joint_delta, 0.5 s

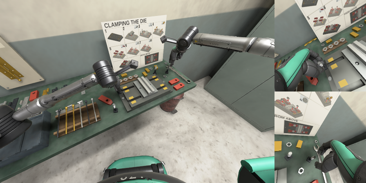R joints 109 47 -109 82 -114 60 -117, 661 -289 85, 0 0 -100, 95 -33 0, 30, tips 15 24 124, 23 69 125, 7 69 125, -10 40 66, -22 39 60. L joints 64 35 -64 122 29 -102 94, 477 59 62, 6 -17 -98, -92 -39 1, 0, tips 16 -38 124, 23 -58 125, 6 -45 123, -10 -43 56, -22 -41 51. Torso joints 230. Base. Camera 144 -8 426, 64 -7 -76, -9 -100 1

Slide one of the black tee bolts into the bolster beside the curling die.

R500500500500500500500499t500500500i500499500m500500500r500500500l500500500 L506472489475488494503500t500490497i499509498m500503499r500500500l500500500 B500500500
